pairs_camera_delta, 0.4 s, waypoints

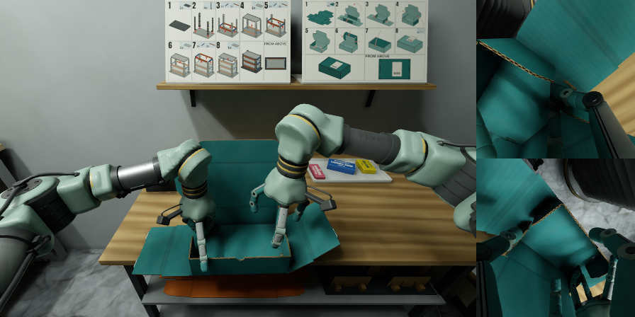R 90 152 488, -11 85 51, -93 9 -35, 104, tips 0 -60 147, 51 30 146, -52 30 147. L -102 206 568, 1 85 52, -95 -15 26, 71, tips 0 6 145, 99 -59 125, -7 -6 147. Base. Head 0 31. Camera 519, 0 -86 -52

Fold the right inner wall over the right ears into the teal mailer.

R: position x=+93 y=-46 z=+9 rotation rx=-3.0 ry=+6.0 rz=+23.0 grip=+1 thumb thumb_x=+0 thumb_y=+0 thumb_z=+0 index index_x=+0 index_y=+0 index_z=+0 middle middle_x=+0 middle_y=+0 middle_z=+0 | L: position x=+0 y=+3 z=+4 rotation rx=+0.4 ry=-0.4 rz=+0.2 grip=-17 thumb thumb_x=+0 thumb_y=-5 thumb_z=-3 index index_x=-1 index_y=+7 index_z=+3 middle middle_x=+7 middle_y=+7 middle_z=-4 | base forward=+0 left=+0 turn_left=+0.0 | head pan=+0.1 tilt=+0.2
